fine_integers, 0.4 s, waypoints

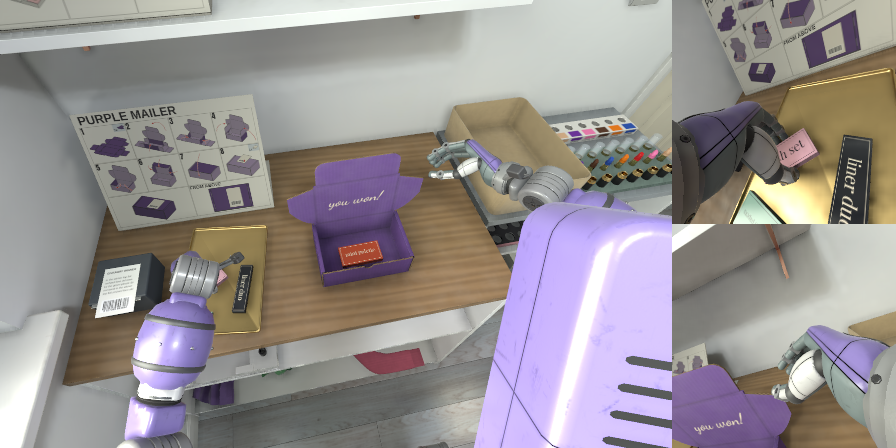R 667 -176 1016, 35 78 -52, 94 -30 17, 26, tips 15 27 125, 21 67 126, 4 68 125, -13 67 121. L 602 384 820, 0 0 -100, -85 -53 0, 46, tips 15 -16 125, 21 -77 125, 4 -77 126, -12 -77 122. Base. Camera 198 154 1548, 56 -13 -82, -22 -98 0
66693,-17648,101635,-18743,-15032,-12051,2591,1471,2661,12466,2087,6746,12599,371,6757,12536,-1251,6748,12148,60171,38362,81998,27476,-15206,-29,4554,1533,-1624,12466,2103,-7678,12544,414,-7678,12552,-1232,-7730,12189,0,0,0

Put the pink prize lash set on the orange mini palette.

66694,-17648,101634,-18743,-15033,-12052,2583,1468,2669,12466,2084,6750,12597,373,6761,12533,-1249,6755,12147,60176,38366,82007,27477,-15205,-27,2834,1534,-2317,12383,2104,-7256,12456,413,-7439,12564,-1231,-6943,12191,-2,-11,0
